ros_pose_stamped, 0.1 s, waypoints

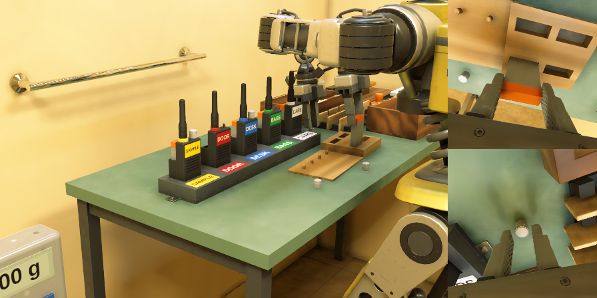R 467 -269 833, -18 1 -98, -6 -100 0, 25. L 278 -185 898, -19 -2 -98, 13 -99 0, 47. Base. Camera -425 1123 1276, 63 -71 -31, -75 -67 0
right_pose: {position: {x: 0.4675, y: -0.2692, z: 0.8326}, orientation: {x: -0.995, y: 0.032, z: 0.089, w: 0.005}}
right_gripper: {position: 0.0251}
left_pose: {position: {x: 0.2779, y: -0.1853, z: 0.8979}, orientation: {x: 0.993, y: 0.066, z: -0.097, w: 0.005}}
left_gripper: {position: 0.0471}
base: {forward: 0.0000, left: 0.0000, turn_left: 0.000}

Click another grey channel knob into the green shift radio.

right_pose: {position: {x: 0.4673, y: -0.2691, z: 0.8196}, orientation: {x: -0.996, y: 0.028, z: 0.090, w: 0.005}}
left_pose: {position: {x: 0.2775, y: -0.1853, z: 0.8988}, orientation: {x: 0.993, y: 0.066, z: -0.097, w: 0.005}}
left_gripper: {position: 0.0372}
